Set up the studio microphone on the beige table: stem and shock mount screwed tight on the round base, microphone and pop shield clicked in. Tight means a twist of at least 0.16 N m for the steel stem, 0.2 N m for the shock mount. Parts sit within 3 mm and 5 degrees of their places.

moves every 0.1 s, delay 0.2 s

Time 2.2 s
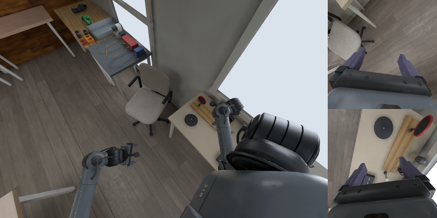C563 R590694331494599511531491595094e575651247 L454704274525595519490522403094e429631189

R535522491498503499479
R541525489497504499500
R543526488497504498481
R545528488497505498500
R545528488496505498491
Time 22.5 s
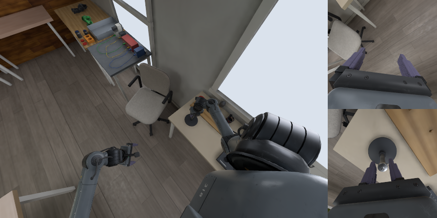C563 R565737353500600500599500512037e585651277 L454704274525595519489522403094e429631189

hold
hold
hold
hold
R500500500500523501500
R500500500501546500500
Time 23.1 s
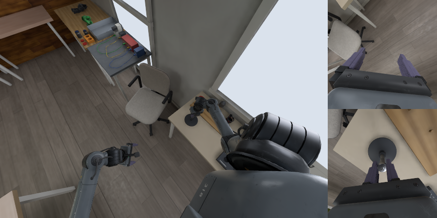C563 R565737353500600500599500512025e585651277 L454704274525595519490522403094e429631189

R499500500501553500500e475507482
R499500500500554501500
R499500500500554501500
R499500500500554500500
R499500500500554500500
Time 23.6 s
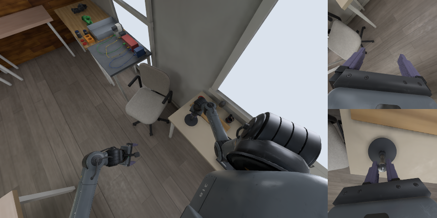C563 R565737353500600500580500440025e575653270 L454704274525595518489522403094e429631189

R499500500501555501500
R499500500501555500500
R499500500500554500500
R499500501500554500500e478500501
R499500501500554500500
